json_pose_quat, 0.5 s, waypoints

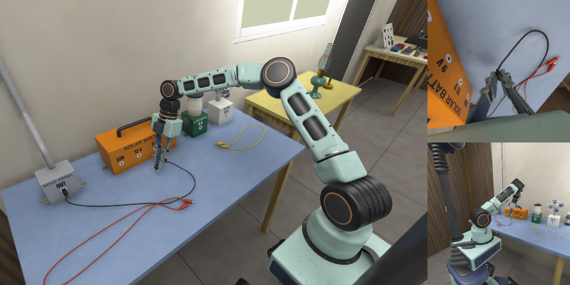R 606 197 70, -9 33 -94, -95 -30 -1, 11. Base. Camera -9 479 680, 59 -53 -61, -64 -77 6
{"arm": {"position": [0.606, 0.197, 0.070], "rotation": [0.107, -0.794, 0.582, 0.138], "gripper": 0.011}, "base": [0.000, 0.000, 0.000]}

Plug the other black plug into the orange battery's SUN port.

{"arm": {"position": [0.612, 0.216, 0.096], "rotation": [0.124, -0.696, 0.696, 0.122], "gripper": 0.000}}
